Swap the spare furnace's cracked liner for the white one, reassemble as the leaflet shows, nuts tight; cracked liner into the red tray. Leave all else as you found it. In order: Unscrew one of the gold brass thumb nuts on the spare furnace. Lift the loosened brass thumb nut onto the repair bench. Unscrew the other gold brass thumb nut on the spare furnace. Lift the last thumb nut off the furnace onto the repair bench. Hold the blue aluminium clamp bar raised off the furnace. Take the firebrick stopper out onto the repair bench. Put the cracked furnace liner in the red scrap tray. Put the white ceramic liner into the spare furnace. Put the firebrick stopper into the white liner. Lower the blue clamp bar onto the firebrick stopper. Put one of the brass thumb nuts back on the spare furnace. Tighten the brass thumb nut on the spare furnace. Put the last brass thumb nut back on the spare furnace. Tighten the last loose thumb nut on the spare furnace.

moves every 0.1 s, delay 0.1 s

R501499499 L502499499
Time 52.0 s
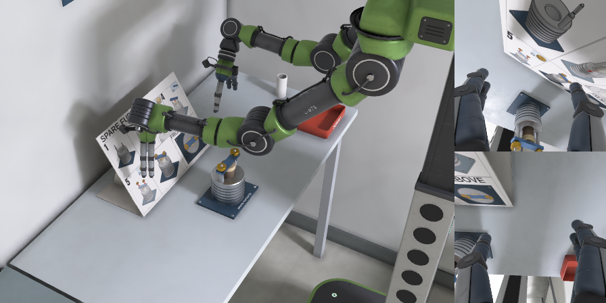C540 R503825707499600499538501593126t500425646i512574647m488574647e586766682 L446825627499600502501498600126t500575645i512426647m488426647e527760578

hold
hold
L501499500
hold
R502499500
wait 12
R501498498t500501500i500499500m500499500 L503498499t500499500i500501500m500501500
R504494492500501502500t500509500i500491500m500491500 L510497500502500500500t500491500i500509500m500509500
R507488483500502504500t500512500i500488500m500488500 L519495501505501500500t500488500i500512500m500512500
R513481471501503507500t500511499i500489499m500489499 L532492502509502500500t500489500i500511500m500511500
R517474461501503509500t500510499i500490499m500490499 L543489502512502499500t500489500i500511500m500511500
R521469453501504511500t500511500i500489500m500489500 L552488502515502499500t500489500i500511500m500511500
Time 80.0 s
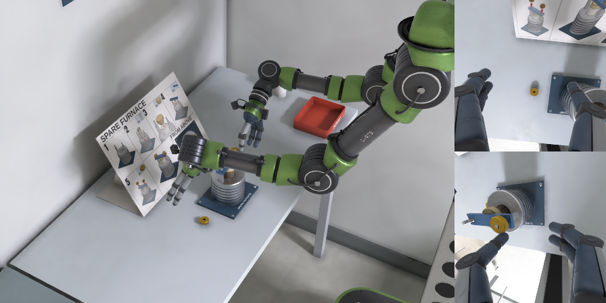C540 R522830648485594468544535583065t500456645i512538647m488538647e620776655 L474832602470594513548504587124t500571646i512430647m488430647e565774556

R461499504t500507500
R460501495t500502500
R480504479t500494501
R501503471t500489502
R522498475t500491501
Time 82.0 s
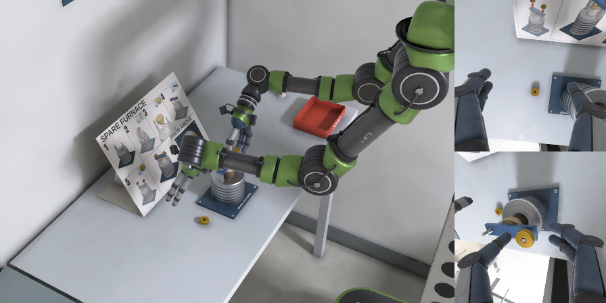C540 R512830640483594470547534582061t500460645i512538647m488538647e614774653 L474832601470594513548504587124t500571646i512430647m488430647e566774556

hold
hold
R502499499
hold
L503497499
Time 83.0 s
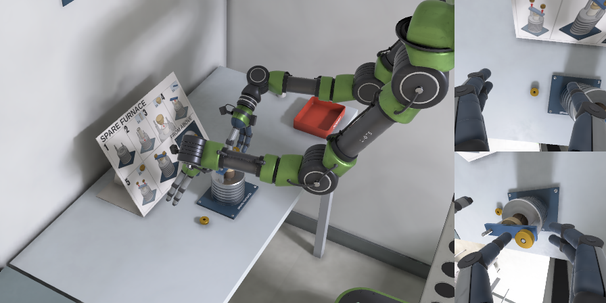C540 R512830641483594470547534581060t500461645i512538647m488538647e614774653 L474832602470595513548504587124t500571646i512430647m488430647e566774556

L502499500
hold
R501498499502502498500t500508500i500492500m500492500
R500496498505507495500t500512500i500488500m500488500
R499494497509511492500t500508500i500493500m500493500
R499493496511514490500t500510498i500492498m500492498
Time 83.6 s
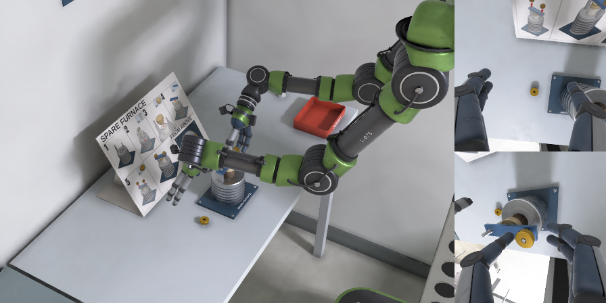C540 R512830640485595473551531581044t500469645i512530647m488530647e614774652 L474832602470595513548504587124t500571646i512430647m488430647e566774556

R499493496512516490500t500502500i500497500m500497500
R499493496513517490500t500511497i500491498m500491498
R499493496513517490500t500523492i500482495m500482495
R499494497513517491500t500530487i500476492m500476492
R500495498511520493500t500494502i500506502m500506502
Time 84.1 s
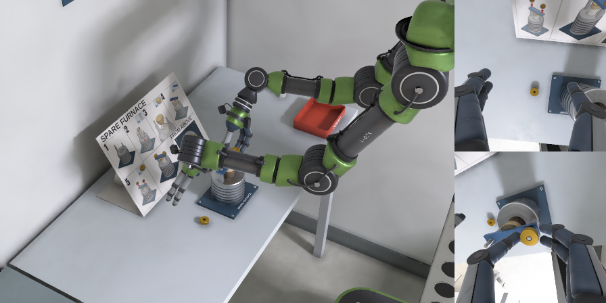C540 R511828639495600491570509571021t500480643i512518644m488518644e612773647 L474832602470595513548504587124t500571646i512430647m488430647e566774556

R501495500507527496500t500491503i500509503m500509503
R501496500504534498500t500489504i500510503m500510503
R502498500501538499500t500495501i500505501m500505501
R501499500500533500500t500499500i500501500m500501500
R501499500500522501500t500502499i500499499m500498499
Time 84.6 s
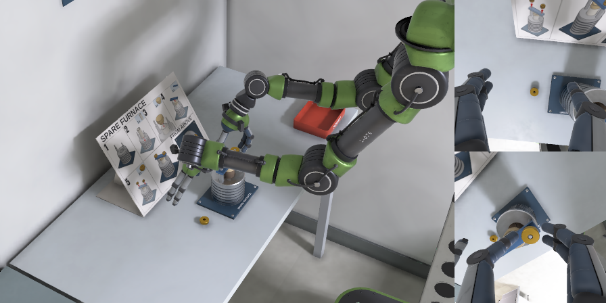C540 R511827639500600500592500538039t500471646i512527647m488527647e614774643 L474832602470595513548504587124t500571646i512430647m488430647e566774556

R501500500
Ri500499500
hold
hold
hold
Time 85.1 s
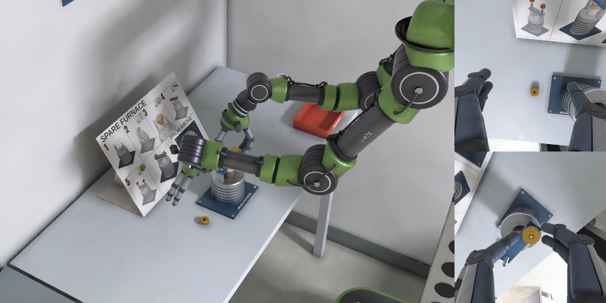C540 R511827639500600500597500525036t500473645i512526647m488526646e615775643 L474832602470595513548504587124t500571646i512430647m488430647e566774556

hold
Rt500504500i500495500m500496500
Rt500505500m500495500
Rt500505500i500495500
Rt500505500i500495500m500495500
Rt500503499i500497499m500497499
Rt500515494i500488496m500488496
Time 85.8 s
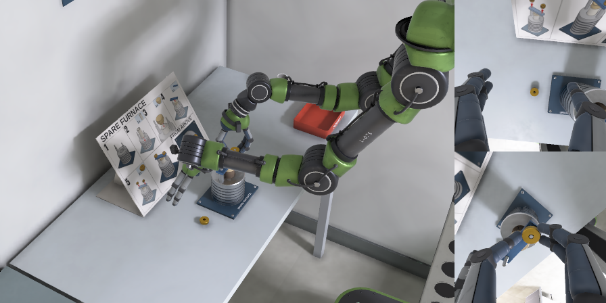C540 R511827639500600500597500525022t500480645i512519646m488519646e615775643 L474832602470595513548504587124t500571646i512430647m488430647e566774556

R502498500t500527487i500479491m500479492
R502496500500499500500t500530484i500476489m500477490
R502495500500494500500t500529485i500477490m500478491
R502495500500488500500t500527486
R502495500500476500500i500478491
R502495500500466500500t500527487m500479492
R502495500500459501500
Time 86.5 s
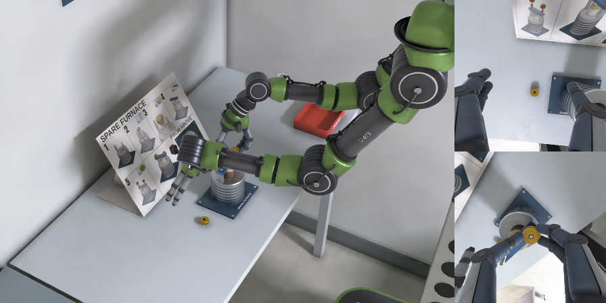C540 R511827639501600500592499539019t500481644i512517646m488518646e614774644 L474832602470595513548504587124t500571646i512430647m488430647e566774556

R502495500499455501500t500526487i500479491m500480492
R502495501499454501500t500525488i500480492m500481492
R501495501499453501500t500524489
R501495501499453500500i500481492m500482492
R502498501499454500500t500523489
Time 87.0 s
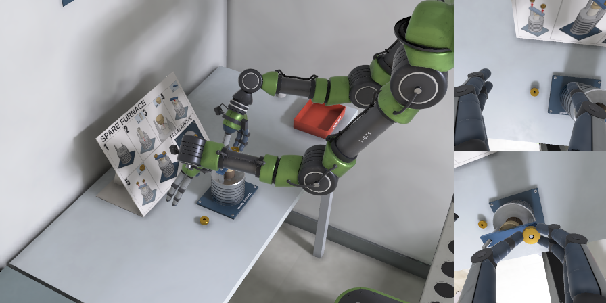C540 R511826639500600501554500584019t500481644i512517646m488518646e606769647 L474832602470595513548504587124t500571646i512430647m488430647e566774556

R501499501499454500500t500523490m500482493
R501499501499454500500
R501499501500454500500
R501497501500456500500
R502492501500468500500
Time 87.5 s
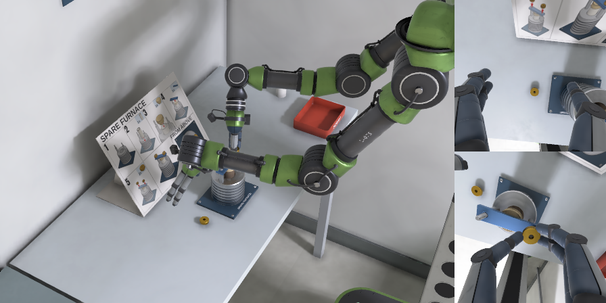C540 R511826639500600500500500600019t500481644i512517646m488518646e598762648 L474832602470595513548504587124t500571646i512430647m488430647e566774556

R501486501
R501480501
R502477501
R508477504500503500500
R517482506500507500500 L503498501
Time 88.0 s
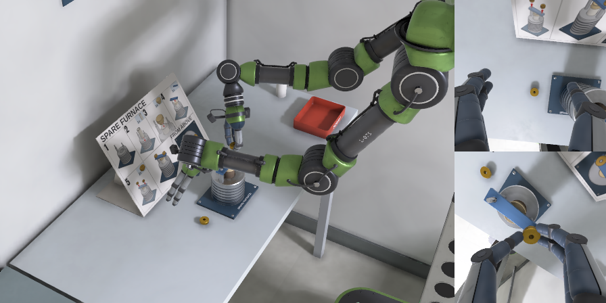C540 R511821639499600500472500596019t500481644i512517646m488518646e593758648 L474832602470595513548504587124t500571646i512430647m488430647e566774556

R527495511500513500500t500522491i500482493 L508495506499500498500
R534509513500518499500 L516491513498500496500
R536526515500522499500 L526486522497500493500
R535537515500525500500 L534482530496500491500
R533546513500526500500 L541479536495500489500
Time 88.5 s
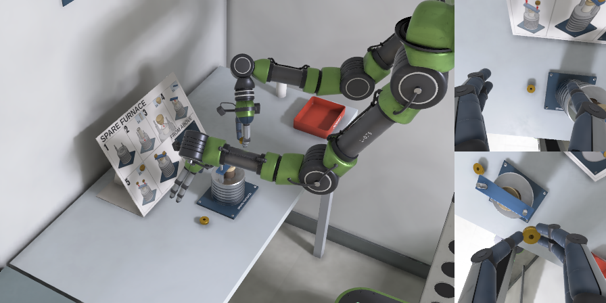C540 R521822643500600500493500600019t500481644i512517646m488518646e608770650 L479830606475596511548503587124t500571646i512430647m488430647e568775558

R531550512500526500500 L544476539495500488500
R530552512500526500500 L547475541495500487500
R529552512500526500500t500521491i500483493m500483493 L547475541495500487500
R528553511500526501500 L545478539495501488500
R527553511500525501500 L541483535496501489500
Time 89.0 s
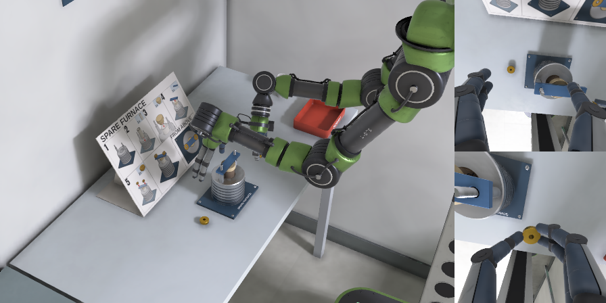C540 R531840647500600500524500597019t500481644i512517646m488518646e621778649 L494822619489599505549502587124t500571646i512430647m488430647e570775564

R523552508501520501500 L531494527497500491500
R516549506501514500500 L521505517498500494500
R509542503501508500500 L511509508
R504533501
R502521500
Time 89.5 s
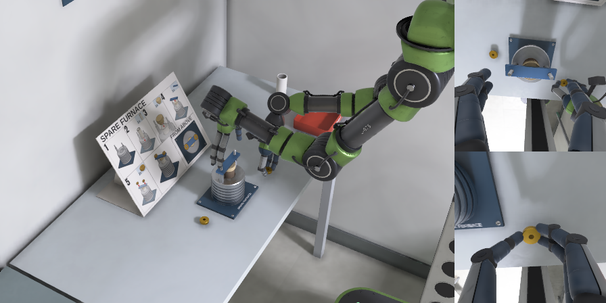C540 R539860651501600500548500588019t500481644i512517646m488518646e629781649 L506820630500600500549500587124t500571646i512430647m488430647e571774569

hold
L502499500
hold
hold
hold
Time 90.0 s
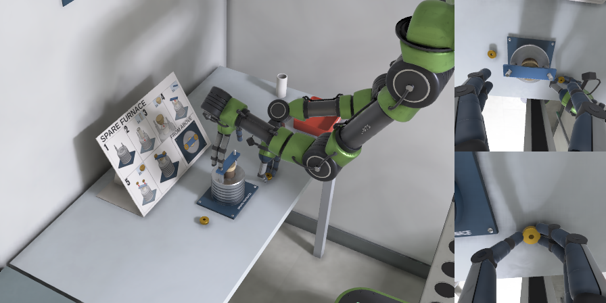C540 R540866651500600500549500587019t500481644i512517646m488518646e628781649 L507821630500600500549500587124t500571646i512430647m488430647e571774569

hold
hold
L500500500
R500499500 L499500500
hold
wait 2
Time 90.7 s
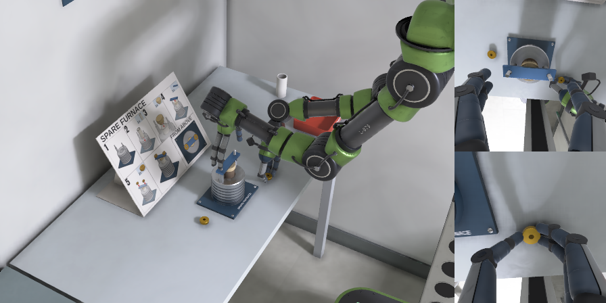C540 R539866651500600500549500587019t500481644i512517646m488518646e628781649 L506821630500600500549500587124t500571646i512430647m488430647e571774569

hold
Rt500512496i500490496m500490496 L501506500
Rt500501500i500499500m500499500 L501513500
Rt500499500i500501500m500501500 L501522499
R501498499t500498500i500502500m500502500 L501526499
R501491499t500497500i500503500m500503500 L502525499
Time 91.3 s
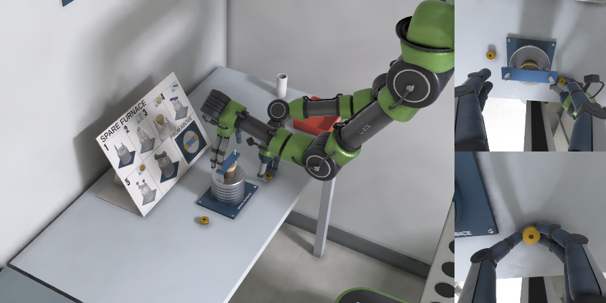C540 R539866651500600500549500587023t500479645i512519647m488520646e628781649 L506825630500600500549500587124t500571646i512430647m488430647e571774569

R501482499t500493500i500508500m500508500 L501521499
R501473500t500484500i500516500m500516500 L502513499
R502470500t500487501
R501476500m500509500
Rt500497500
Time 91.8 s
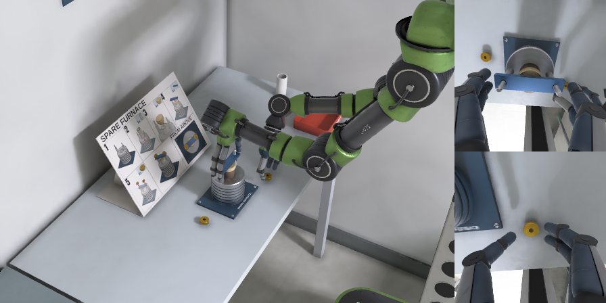C540 R539858651500600500549500587053t500465645i512534647m488534647e631782649 L506832630500600500549500587124t500571646i512430647m488430647e571774568

R501494500 L501500500
Rt500499500
hold
hold
Lt500496500i500504500m500503500
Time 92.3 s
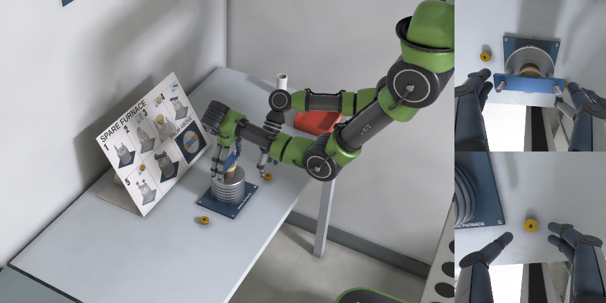C540 R539856651500600500549500587057t500462645i512536647m488536647e631782649 L506832630500600500549500587124t500571646i512430647m488430647e571774569

Lt500490500i500511500m500510500
Lt500489503i500508502m500507502
Lt500499500i500501500m500500499
Lt500493501i500506501m500505501
Lt500474501i500521502m500520502
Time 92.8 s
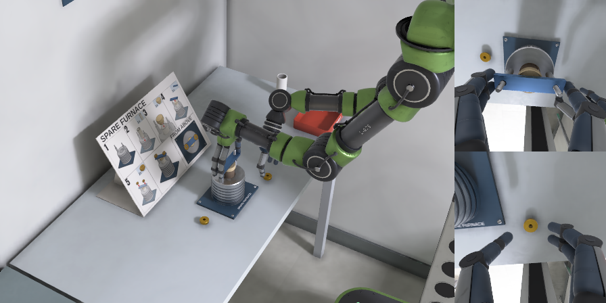C540 R539856651500600500549500587057t500462645i512536647m488536647e631782648 L506832630500600500549500587110t500564646i512437647m488436647e571774569

Lt500457498i500535501m500533502
Lt500454496i500538500m500537500
Lt500455495i500540499m500539500
L501497500t500456496m500538500
L501488500t500458496i500539499m500537500
R501498499 L501478500t500461498i500536500m500534501
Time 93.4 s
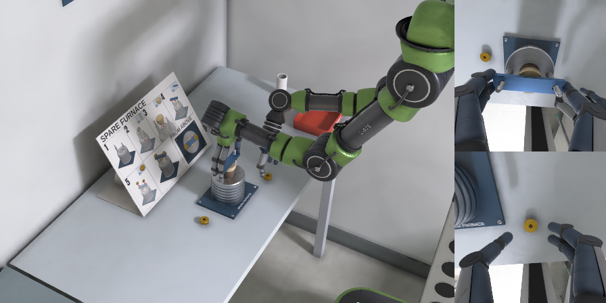C540 R539856651500600500549500587057t500462645i512536647m488536647e631782649 L506832630500600500549500587105t500560646i512438647m488437647e571774569

R497492497500497502500 L501468500t500463499i500534501m500532501
R493484494500492503500 L500464498t500466500i500531501m500529501
R486473490500486505500 L492467491501499502500t500468500i500529501m500528501
R481465486500482507500 L482476482502499505500t500469500i500528501m500527501
R477459484500479508500 L469493471503500509500t500470501m500526502
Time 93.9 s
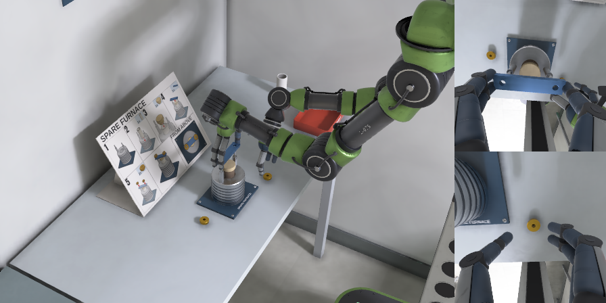C540 R537851649497600500541501591057t500462645i512536647m488536647e629781648 L505821629499600501549500587105t500560646i512438647m488438647e570774568

R475455482500477509500 L459509461504500511500t500471501i500526501m500525502
R474453482501476509500 L453520455505500513500t500472501m500524502
R474452482501475509500 L450525453506500514500t500473501i500525502m500523502
R474453482501475509500 L452526454506500515500i500524502
R473455482500475509500 L455524457505500514500t500474502m500522502
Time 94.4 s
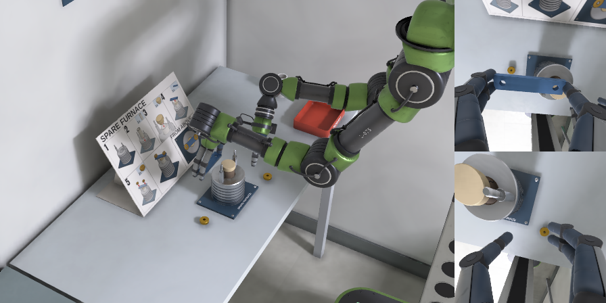C540 R527835643486599499514503599057t500462645i512536647m488536647e623779648 L490824616486599506549501587106t500560646i512438647m488438647e569774562

R472458481500476508500 L463520464504500512500t500475502i500523502
R471463480500476508500 L472515473503500509500
R468472478500476508500 L483509483502499506500t500473501i500524502
R467483478500478508500
R472497482500483507500 Lt500472501i500525502m500523502
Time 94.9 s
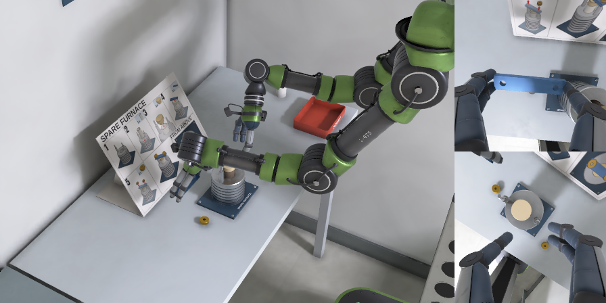C540 R514819634475596492477502597057t500462645i512536647m488536647e608771647 L474832602471595512548503588106t500561646i512438647m488438647e565774556

R480507487500488505500 L501499500500500501500
R490510493
R496506497
hold
hold
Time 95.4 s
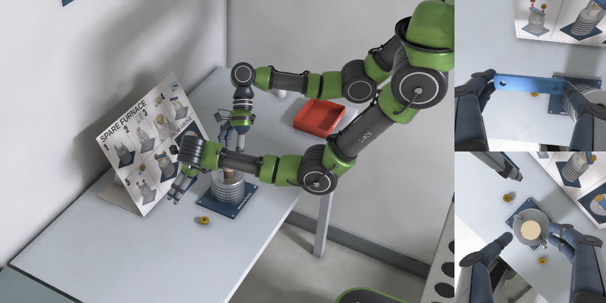C540 R506821630471595489464500593057t500462645i512536647m488536647e603767646 L474832602470595513548504588106t500561646i512438647m488438647e566774556

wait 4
R502499501 L502498501
hold
hold
hold
R502507500t500501500i500499500m500499500
R502516500
R502527500
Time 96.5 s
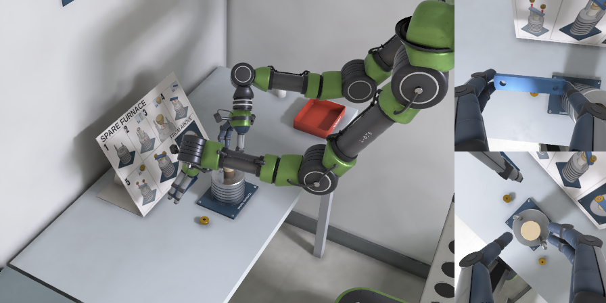C540 R506822630471595489464500593056t500463645i512536647m488536647e603767646 L474832602470595513548504588106t500561646i512438647m488438647e566774556

R502532500
R502531500
R502526500
R502516500
R502508500
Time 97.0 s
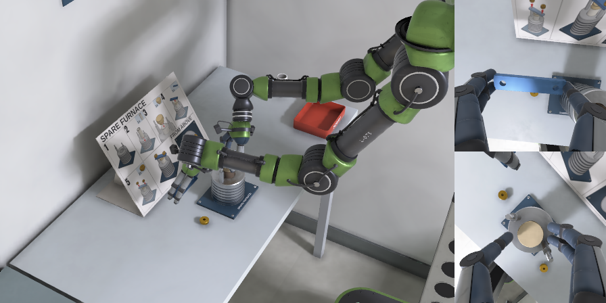C540 R506833630471595489464500593055t500463645i512536647m488536647e602766646 L474832602470595512548504588106t500561646i512438647m488438647e566774556

Lt500473501i500524502m500522502
hold
hold
Rt500504500i500496500m500496500
Rt500505500i500495500m500495500
Rt500505500i500495500m500495500
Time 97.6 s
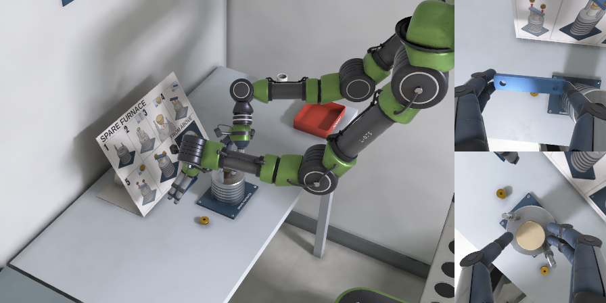C540 R506835630471595489464500593054t500464646i512535647m488535647e602766646 L474832602470595513548504588106t500561646i512438647m488438647e566774556

Rt500505500i500495500m500495500
Rt500501500i500499500m500499500
Rt500511497i500492498m500492498
Rt500523492i500483495m500483495
Rt500529488i500477493m500476493
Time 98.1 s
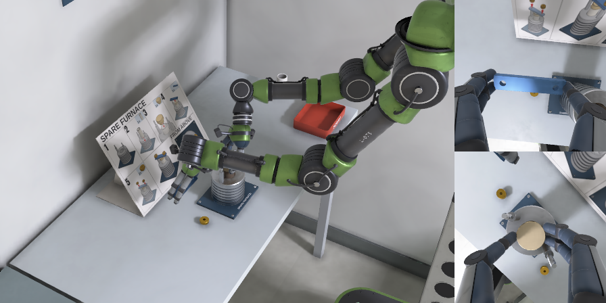C540 R506835630471595489464500593038t500473644i512528646m488528646e602766646 L474832602470595513548504588106t500561646i512438647m488438647e566774556

R502497500t500525491i500479494m500478494
R502488500t500523492m500479494
R502477500t500521493i500481495m500480494
R503464499t500519494i500482495m500481495
R506457497500501500500t500518494i500483495m500482495
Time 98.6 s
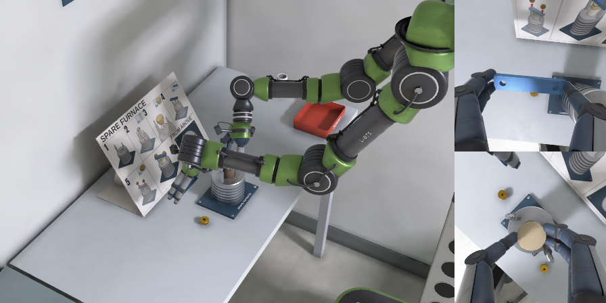C540 R507831630471595489464500593037t500474644i512527646m488528646e602767646 L474832602470595513548504588106t500561646i512438647m488438647e566774556

R517456487500504500500t500518495i500484496m500483496
R530461476501508500500t500517495m500484496
R543479466501514499500i500485496
R547498463501518499500t500517495m500485496
R543525466500520499500t500516496i500486497
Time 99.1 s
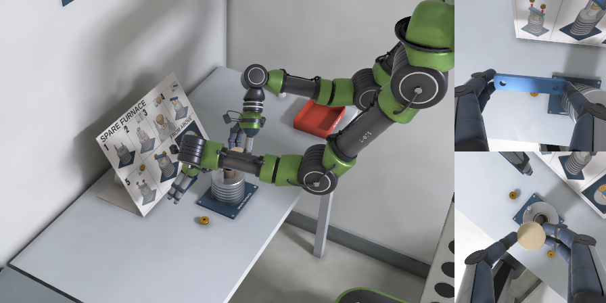C540 R517817621470595493476499597037t500473644i512527646m488528646e616775642 L474832602470595513548504588106t500561646i512438647m488438647e566774556

R534546474500520499500
R524561481500518499500t500515496i500487497m500486496
R518568487501517499500
R514571489501516500500t500514496i500488497m500487497
R513570491501515500500i500489497m500488497
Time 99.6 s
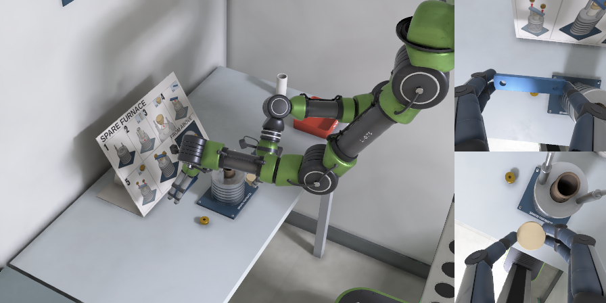C540 R527839612472596502501499600038t500473645i512527646m488528646e629781639 L474832602470595512548504588106t500561646i512438647m488438647e566774556

R511563494500511500500t500513497
R508553496500507500500
R505542499
R502532500m500489497
R501520500
